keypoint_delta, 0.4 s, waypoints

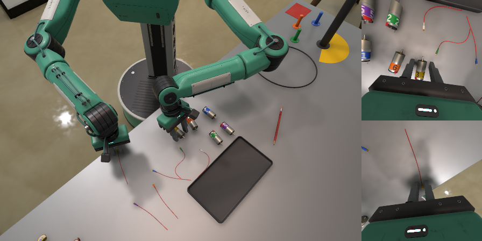R -224 802 346, 0 100 -4, -95 -1 -30, 16. L -3 797 412, 20 96 -21, -70 0 -71, 40. Camera 814, 0 86 51, 100 0 0

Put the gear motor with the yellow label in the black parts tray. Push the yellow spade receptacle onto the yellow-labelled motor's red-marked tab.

R500501500484500495514500504 L501500500527501528471500472
